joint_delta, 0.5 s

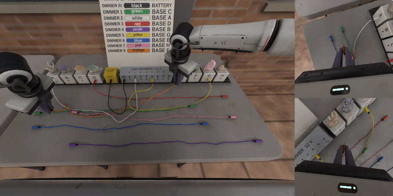R joints 98 23 -108 83 -96 79 111, 568 -155 89, 21 -18 -96, -76 -64 -4, 11. L joints 98 74 -107 122 -114 92 131, 401 420 92, 14 37 -92, 98 -17 8, 11. Torso joints 285. Base. Head 0 53. Camera 145 0 506, 61 0 -80, 0 -100 0

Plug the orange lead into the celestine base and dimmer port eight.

R513599497587477455386489 L486327520493501458511489 B500500500 E501500
